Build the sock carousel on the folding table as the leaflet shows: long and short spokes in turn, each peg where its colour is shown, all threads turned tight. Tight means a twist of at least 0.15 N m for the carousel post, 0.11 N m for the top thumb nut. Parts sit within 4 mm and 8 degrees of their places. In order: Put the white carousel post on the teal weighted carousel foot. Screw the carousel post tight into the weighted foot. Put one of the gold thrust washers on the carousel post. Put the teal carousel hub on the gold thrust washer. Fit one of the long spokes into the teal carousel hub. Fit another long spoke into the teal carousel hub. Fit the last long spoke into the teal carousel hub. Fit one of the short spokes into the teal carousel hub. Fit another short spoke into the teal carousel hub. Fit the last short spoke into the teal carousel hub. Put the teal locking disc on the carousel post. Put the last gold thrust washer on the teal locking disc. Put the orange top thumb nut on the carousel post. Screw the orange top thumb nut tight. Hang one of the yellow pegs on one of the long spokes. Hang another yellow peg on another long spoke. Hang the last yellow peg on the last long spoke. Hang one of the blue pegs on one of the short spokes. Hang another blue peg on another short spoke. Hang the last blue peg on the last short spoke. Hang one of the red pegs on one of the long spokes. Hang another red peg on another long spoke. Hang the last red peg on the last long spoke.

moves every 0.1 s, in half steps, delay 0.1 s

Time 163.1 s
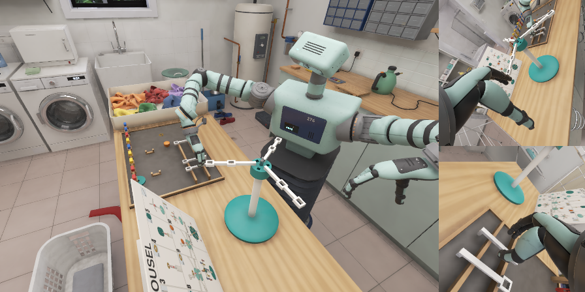C537 R484645416500600501541501409036t513515604i517563605m503563605e481588507 L584585322500600499597500478081t513510603i518411604m503410605e664567351

R502514501498498499500t500505500i500496500m500495500
R501526503
R503526504i500496500m500495500
R504520502t500503500i500496500m500495500
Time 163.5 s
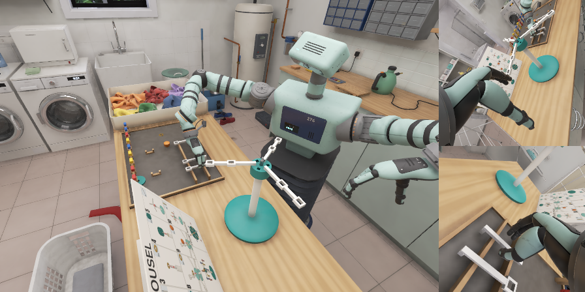C537 R484649416501600500541500409028t513519604i517560605m503559605e481589507 L584585322500600499597500478081t513510603i518411604m503410605e664567351

R502512501t500503500i500496500m500495500
R502504501i500496500m500495500
Rt500503500i500496500m500495500
Rt500503500i500496500m500495500
